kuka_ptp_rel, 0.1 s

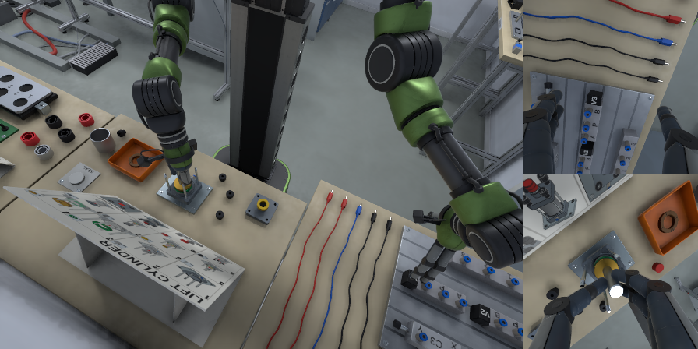R joints -25 5 86 14 -67 149, 474 -22 108, -12 -16 -98, -58 -79 20, 6, tips 0 -12 144, 12 9 145, -12 13 146. L joints 41 32 51 -27 -113 -45, 442 594 139, 0 0 -100, -100 0 0, 126, tips 0 75 145, 12 -74 147, -12 -74 147. Torso joints 845. Base. Camera 807 267 726, -56 -12 -82, -35 93 10

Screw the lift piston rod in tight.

R: PTP_REL {A1 -0.12, A2 0.04, A3 -0.08, A4 -0.90, A5 0.24, A6 1.84}
R: GRIP(0.0)
L: PTP_REL {A1 -0.01, A2 0.05, A3 -0.11, A4 0.01, A5 0.04, A6 0.03}
